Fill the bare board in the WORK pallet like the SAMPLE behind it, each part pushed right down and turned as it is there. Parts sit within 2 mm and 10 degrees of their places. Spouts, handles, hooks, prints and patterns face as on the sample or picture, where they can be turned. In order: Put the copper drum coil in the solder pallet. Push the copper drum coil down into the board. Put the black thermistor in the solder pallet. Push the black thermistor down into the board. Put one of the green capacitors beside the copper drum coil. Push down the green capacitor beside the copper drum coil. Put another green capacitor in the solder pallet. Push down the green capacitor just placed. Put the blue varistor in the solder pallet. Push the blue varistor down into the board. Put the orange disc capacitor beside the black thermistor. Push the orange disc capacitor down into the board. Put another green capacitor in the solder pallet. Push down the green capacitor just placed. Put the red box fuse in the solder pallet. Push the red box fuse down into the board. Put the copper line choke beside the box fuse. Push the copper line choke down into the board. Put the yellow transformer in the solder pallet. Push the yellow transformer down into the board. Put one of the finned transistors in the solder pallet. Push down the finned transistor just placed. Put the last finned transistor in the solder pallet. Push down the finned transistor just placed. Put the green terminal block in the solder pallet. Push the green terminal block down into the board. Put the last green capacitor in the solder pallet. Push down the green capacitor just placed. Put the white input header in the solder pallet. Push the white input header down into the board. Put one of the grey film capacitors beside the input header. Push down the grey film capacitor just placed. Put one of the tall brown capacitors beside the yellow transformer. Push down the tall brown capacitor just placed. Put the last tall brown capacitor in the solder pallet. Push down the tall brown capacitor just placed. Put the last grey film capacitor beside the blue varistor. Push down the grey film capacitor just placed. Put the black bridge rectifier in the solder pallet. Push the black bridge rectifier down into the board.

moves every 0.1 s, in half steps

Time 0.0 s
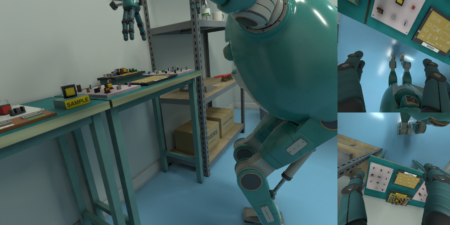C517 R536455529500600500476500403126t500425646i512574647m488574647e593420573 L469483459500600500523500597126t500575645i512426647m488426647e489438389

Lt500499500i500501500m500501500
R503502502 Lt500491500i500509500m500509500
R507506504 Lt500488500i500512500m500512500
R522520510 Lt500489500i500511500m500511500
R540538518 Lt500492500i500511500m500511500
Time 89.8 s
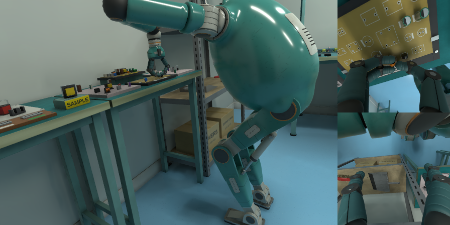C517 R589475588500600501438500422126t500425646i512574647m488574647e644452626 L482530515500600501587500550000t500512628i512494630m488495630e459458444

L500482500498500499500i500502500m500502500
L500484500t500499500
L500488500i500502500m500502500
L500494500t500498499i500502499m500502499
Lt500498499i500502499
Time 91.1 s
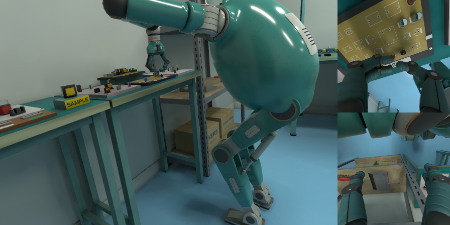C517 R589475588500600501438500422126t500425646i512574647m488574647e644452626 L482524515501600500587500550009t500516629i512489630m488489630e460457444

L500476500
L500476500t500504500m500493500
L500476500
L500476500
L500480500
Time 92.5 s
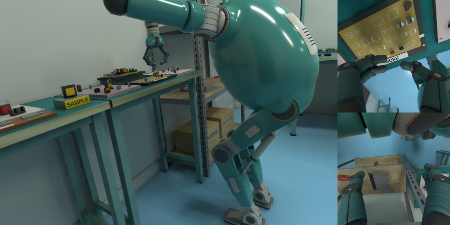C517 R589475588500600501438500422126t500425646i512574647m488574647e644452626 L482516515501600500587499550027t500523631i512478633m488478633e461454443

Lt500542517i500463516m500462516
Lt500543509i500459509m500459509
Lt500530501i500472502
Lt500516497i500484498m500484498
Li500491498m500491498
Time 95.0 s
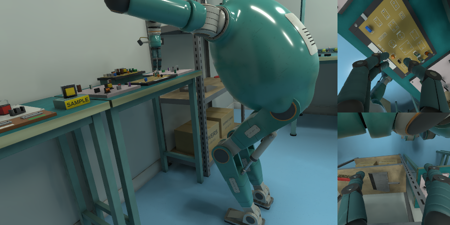C517 R589475588500600501438500422126t500425646i512574647m488574647e644452626 L480517514491599509481490598028t500529646i512483647m488483647e463454437

L500514500t500488500e500498500
L500514500t500497499i500505499m500504499
L500510500t500497500i500501500m500501500
Lt500497500
Lm500499500
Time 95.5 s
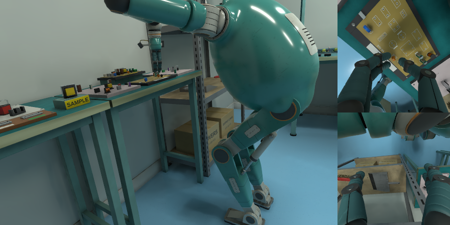C517 R589475588500600501438500422126t500425646i512574647m488574647e644452626 L480520513491599509481490598015t500518646i512486647m488486647e463454437

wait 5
L499500502
hold
hold
hold
L502502501
L502506501502500501500
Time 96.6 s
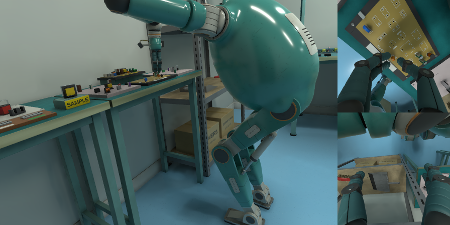C517 R589475588500600501438500422126t500425646i512574647m488574647e644452626 L480520514491599509481490598013t500516646i512486647m488485647e463454438

L502512501
L500516500502498501500
L500518500
L499520502
L499516502
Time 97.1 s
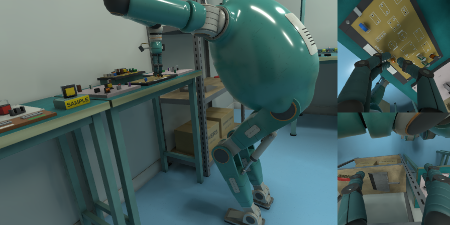C517 R589475588500600501438500422126t500425646i512574647m488574647e644452626 L480523514490599510480488597013t500516646i512486647m488485647e462455438

L498512499
L498508499
L500504500
hold
hold
L500500500
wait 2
Lt500491499m500509497
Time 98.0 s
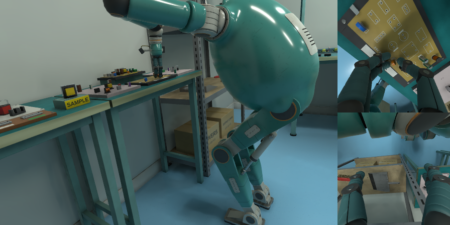C517 R589475588500600501438500422126t500425646i512574647m488574647e644452626 L480526514490599510480488597013t500516646i512486647m488485647e462456438

hold
Lm500508498
Lm500507498
Lt500496499m500508498
Lt500495498m500508497
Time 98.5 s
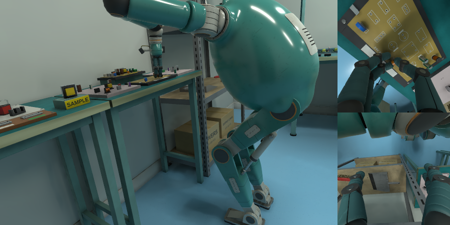C517 R589475588500600501438500422126t500425646i512574647m488574647e644452626 L479526514490599510480488597003t500509645i512486647m488493645e462456438

Lt500493497m500509496
Lt500492497m500510495
Lt500491496
Lt500490496
hold
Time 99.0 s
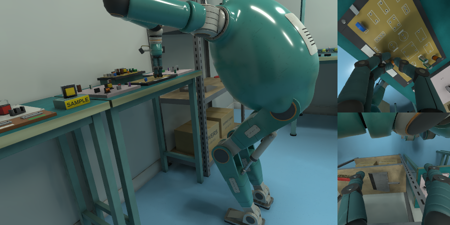C517 R589475588500600501438500422126t500425646i512574647m488574647e644452626 L479526514490599510480488597001t500508645i512486647m488494644e462456438

hold
L500498500
L501496498
L501494498
L501492498
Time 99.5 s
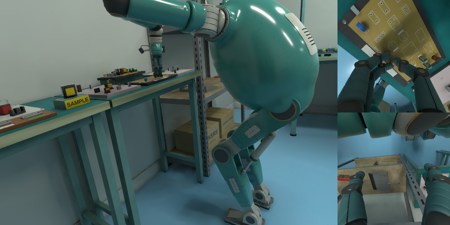C517 R589475588500600501438500422126t500425646i512574647m488574647e644452626 L479525514490599510480488597001t500508645i512486647m488494645e462456438

L499490497
L499490497
L499486497
L501482498
L501480498
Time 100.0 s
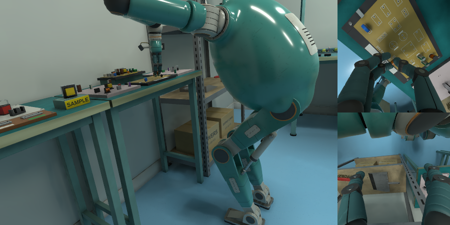C517 R589475588500600501438500422126t500425646i512574647m488574647e644452626 L480522513491599510480488597001t500507645i512486647m488493645e463455437

L500482500
L500486500
L500490500
L500494500
hold
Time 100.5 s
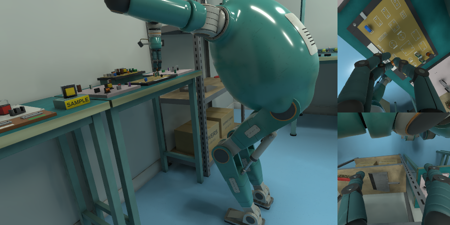C517 R589475588500600501438500422126t500425646i512574647m488574647e644452626 L480518513491599510480488597001t500507645i512486647m488493645e463454436

hold
hold
hold
L499500502496500500500
L498500503491498500500
L498500508484496500500
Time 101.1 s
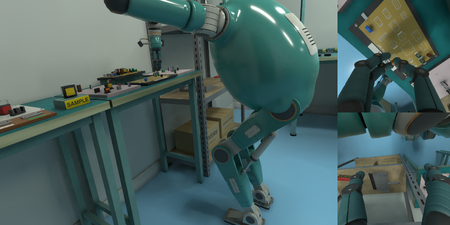C517 R589475588500600501438500422126t500425646i512574647m488574647e644452626 L479518514491599505479493598001t500507645i512486647m488493645e462454439

L498500512477494501500e482488565
L500502512475494500500
L500504509481496501500
L500508504490498501500
L500510500
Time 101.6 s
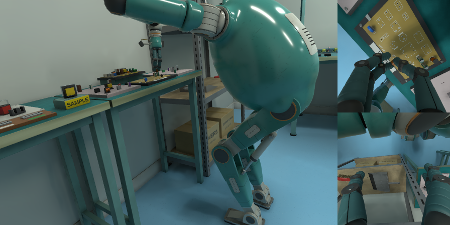C517 R589475588500600501438500422126t500425646i512574647m488574647e644452626 L479519516490599489476508597001t500507645i512486647m488493645e459452452

L500510500
L500506500
L500504500
hold
hold
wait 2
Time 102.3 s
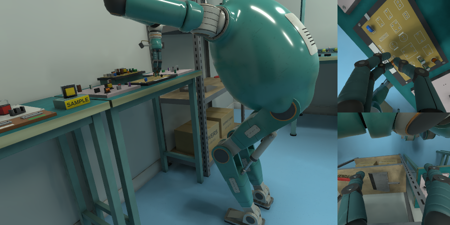C517 R589475588500600501438500422126t500425646i512574647m488574647e644452626 L479521515490599489476508597001t500507645i512486647m488493645e459453453

L500502500498500499500
L500504500
L500506500
L500508500
L502510501501498498500
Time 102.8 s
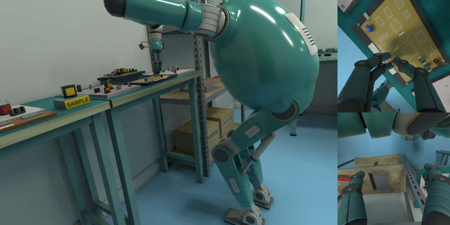C517 R589475588500600501438500422126t500425646i512574647m488574647e644452626 L479522515490599488476509597001t500507645i512486647m488493645e458454453

L502508501
L500506500500500500500
hold
L500502500
hold
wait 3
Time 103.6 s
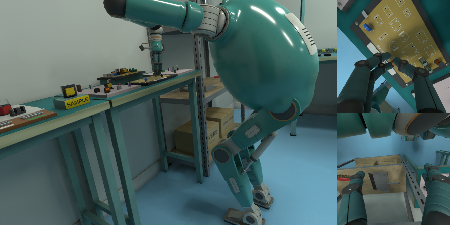C517 R589475588500600501438500422126t500425646i512574647m488574647e644452626 L479524516491599488475509596001t500507645i512486647m488493645e458454453

L500506500497500501500
L500510500496500503500
hold
L500502500
hold
hold
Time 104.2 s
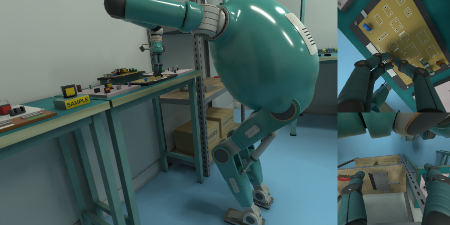C517 R589475588500600501438500422126t500425646i512574647m488574647e644452626 L479525515490599487475510596001t500507645i512486647m488493645e458455455

L500504500
L500508500
L500508500
L500506500
L500504500500490500500
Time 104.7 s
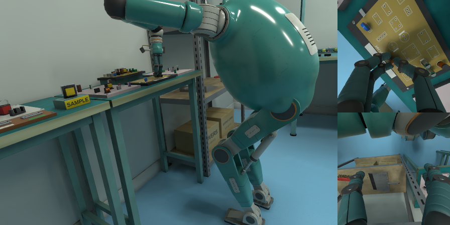C517 R589475588500600501438500422126t500425646i512574647m488574647e644452626 L479526515490599487474510596001t500507645i512486647m488493645e458455455

L500502500500480500500
L500502500500484500500t500500499m500507497
Lm500510496
L500502500500498500500t500500498m500510495
Lt500498498m500510495
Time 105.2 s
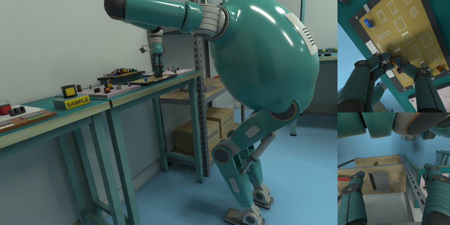C517 R589475588500600501438500422126t500425646i512574647m488574647e644452626 L479527515491599486465510593003t500510645i512486647m488495644e457456455

Lt500495498m500510495
Lt500492497
hold
L499498502
L499496502497500501500
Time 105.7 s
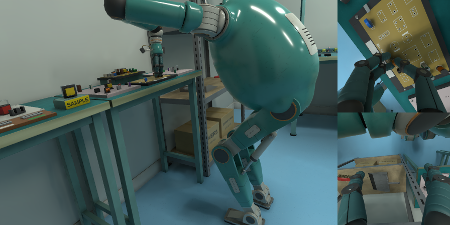C517 R589475588500600501438500422126t500425646i512574647m488574647e644452626 L479527515491599486465510593002t500510645i512486647m488495644e457456455

L501496503493500505500t500496500m500504499
L501496503491500509500t500494499m500506498
L498494499506500497500t500491499m500508497
L496494495522500485500t500490497m500510495
L498494495512500491500t500490496
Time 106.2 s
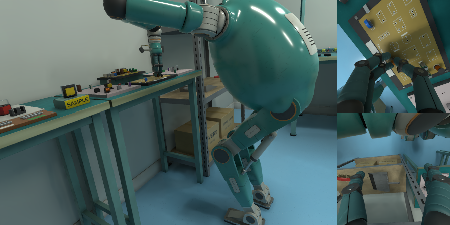C517 R589475588500600501438500422126t500425646i512574647m488574647e644452626 L479525515494599491466507594001t500508646i512486647m488494645e458456452

L502494501494500503500t500490494m500510495
L502496505490500506500
hold
L501500498
hold
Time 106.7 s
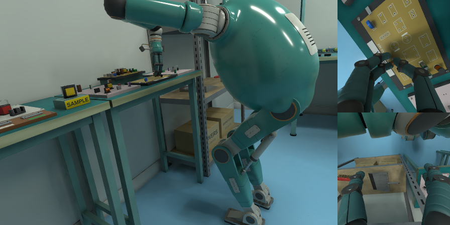C517 R589475588500600501438500422126t500425646i512574647m488574647e644452626 L479525515492599486465510593000t500507645i512486647m488493645e458455455

hold
hold
L500502500500508500500
L502504501500516500500e501496503
L502504501500516500500
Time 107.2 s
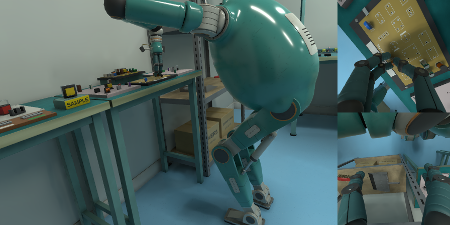C517 R589475588500600501438500422126t500425646i512574647m488574647e644452626 L479525516491599486472511596000t500507645i512486647m488493645e458455455

L502502501500512500500
hold
hold
hold
L500500500501500498500
hold
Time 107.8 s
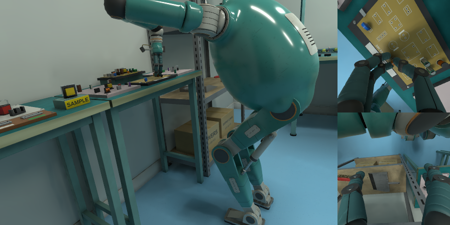C517 R589475588500600501438500422126t500425646i512574647m488574647e644452626 L480525516491599487476511597000t500507645i512486647m488493645e458455455

L500500500501500498500
hold
hold
L500504500
L500508500
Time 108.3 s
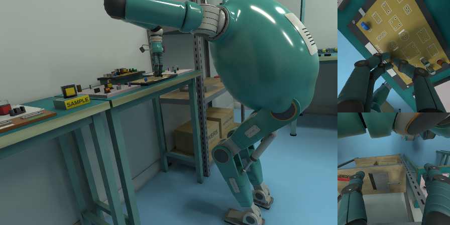C517 R589475588500600501438500422126t500425646i512574647m488574647e644452626 L480526516491599487476510597000t500507645i512486647m488493645e458455454

L500508500
L500510500
L498508499498490499500
L499508497498480499500t500502500m500506498
L499508497500484500500t500503501m500509497
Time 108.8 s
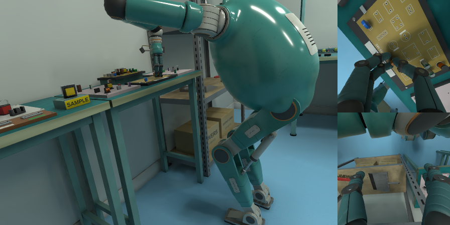C517 R589475588500600501438500422126t500425646i512574647m488574647e644452626 L480526516492599487472511595000t500506644i512486647m488493645e457456455

Lt500504501m500510496
L500506500500498500500t500501500m500510495
Lt500498499m500510495
Lt500495499
hold
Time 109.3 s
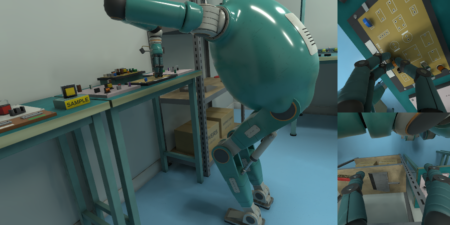C517 R589475588500600501438500422126t500425646i512574647m488574647e644452626 L480527515493599487467510594002t500510645i512486647m488496643e457456455

L500502500
L500500500
L500500500497500501500
L501498503492500507500
L503496504489500508500
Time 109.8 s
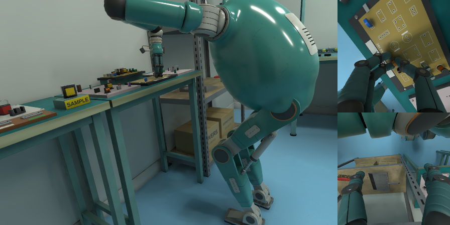C517 R589475588500600501438500422126t500425646i512574647m488574647e644452626 L480527516491598484466512593002t500511646i512486647m488496644e457456457

L498496499505500496500
L496496495522500485500
L498494495514500492500
L502494501495500504500
L502496505490500506500
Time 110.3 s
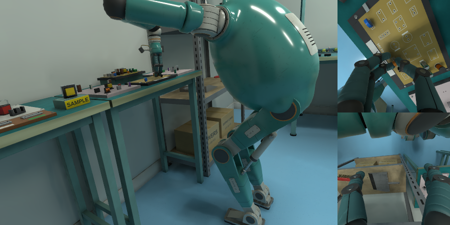C517 R589475587500600501438500422126t500425646i512574647m488574647e644452626 L479525515494599489467509594003t500511646i512486647m488496643e458456453

hold
hold
hold
hold
hold
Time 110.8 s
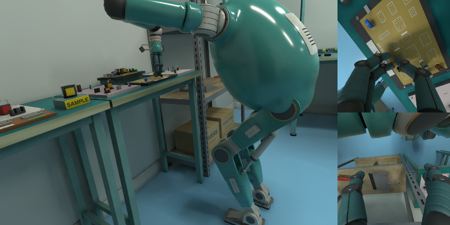C517 R589475588500600501438500422126t500425646i512574647m488574647e644452626 L479525516493599486467510594003t500511646i512486647m488496643e457456454

L501502498501502503500
L501502498503504504500
L501502498505508507500
L502502497507510508500
L502504497509510509500e506490490
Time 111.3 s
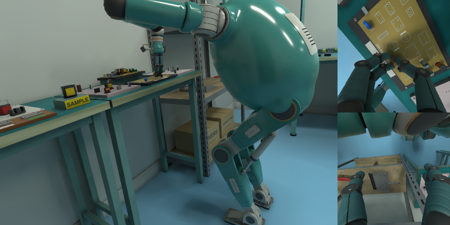C517 R589475588500600501438500422126t500425646i512574647m488574647e644452626 L480526515488599490471506596003t500511646i512486647m488496643e458456453

L502504497508510511500
L501502498507508508500
L501502498504504505500
L501502498501502503500
L500500500
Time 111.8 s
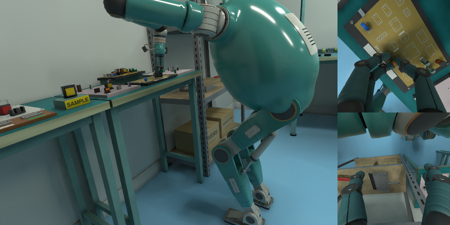C517 R589475588500600501438500422126t500425646i512574647m488574647e644452626 L480526515481598496477500597003t500511646i512486647m488496643e458455452

hold
hold
hold
L498500499
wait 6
L500502500
L500506500
L500506500
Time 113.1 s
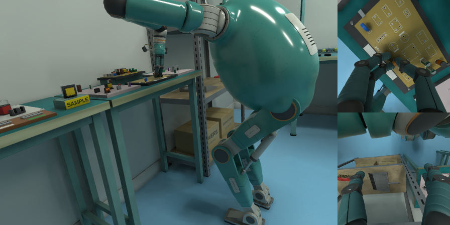C517 R589475588500600501438500422126t500425646i512574647m488574647e644452626 L480527515481598496477500597002t500511646i512486647m488496643e458455452

L500504500
L500504500
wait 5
L500502500
hold
hold
Lt500506499m500491503
Lt500505498m500490504
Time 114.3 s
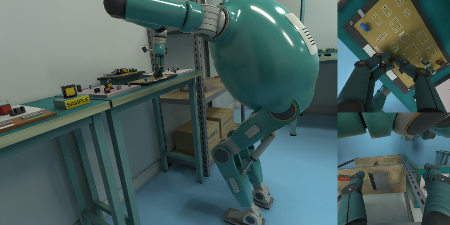C517 R589475588500600501438500422126t500425646i512574647m488574647e644452626 L480527515481598496477500597002t500511646i512486647m488496643e458455452

Lt500505498m500489504
Lt500506500m500489504
Lt500503501m500489503
Lm500490503
Lt500499501
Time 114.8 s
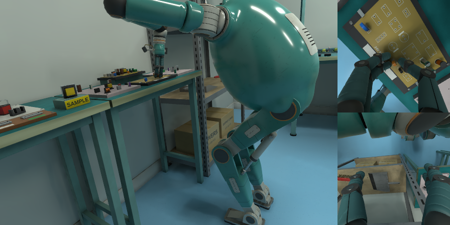C517 R589475588500600501438500422126t500425646i512574647m488574647e644452626 L480527515481598496477500597014t500518645i512486647m488487646e458455452

Lm500495503
Lm500498502
Lm500500501
Lm500502501
Lm500503500
Lm500504500
L500498500m500504499
L500490500
L502484501
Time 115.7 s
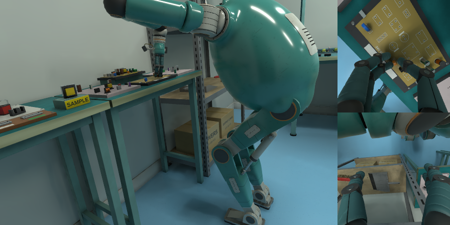C517 R589475588500600501438500422126t500425646i512574647m488574647e644452626 L480525515481598496477500597011t500517646i512486647m488493646e458454451

L504482500t500499500
L504482497503500495500
L503486495504498489500
L502490488506498481500
L503496483506498476500
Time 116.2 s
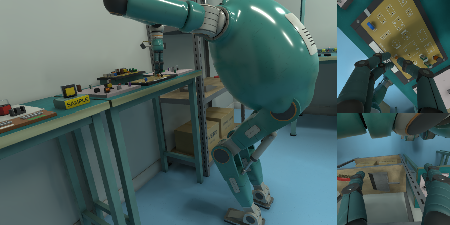C517 R589475588500600500438500422126t500425646i512574647m488574647e644452626 L481522513491600499476499597010t500516646i512486647m488493645e460454445

L503500486504498480500
L502500492503498486500
hold
L500500500
hold
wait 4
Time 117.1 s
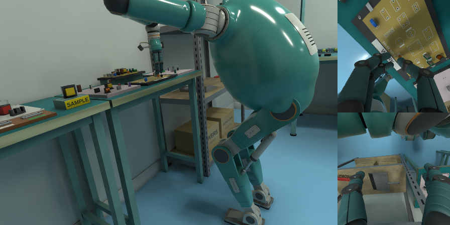C517 R589475588500600501438500422126t500425646i512574647m488574647e644452626 L482522511500600501475499597010t500516646i512486647m488493645e462454439

L498500499500510500500
L497500501500522500500
L495502502500538500500
L493502501500552500500
L490500501500560500500
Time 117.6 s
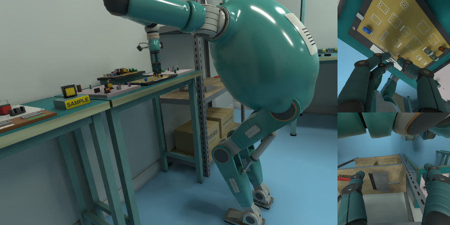C517 R589475588500600501438500422126t500425646i512574647m488574647e644452626 L480522511500600501501499600010t500516646i512486647m488493645e462455439

L490500501500564500500
L490502501500564500500e501498498
L490502501500558500500
L493500501500544500500
L497500501500530500500
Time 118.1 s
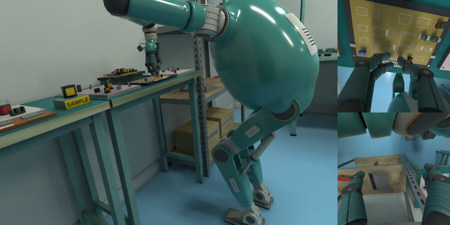C517 R589475588500600501438500422126t500425646i512574647m488574647e644452626 L478522512500600501552499586010t500516646i512486647m488493645e462456439

L500500500500516500500
L500500500
hold
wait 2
L500502500
L500506500
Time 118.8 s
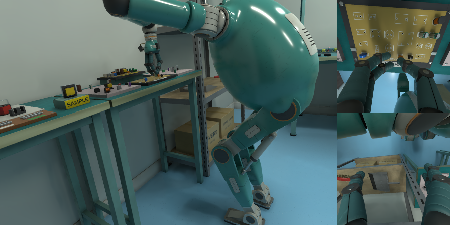C517 R589475588500600501438500422126t500425646i512574647m488574647e644452626 L478522512500600501558499582010t500516646i512486647m488493645e462456439

L500506500
L500506500t500499500
L500508500
L500508500
L500508500t500498499
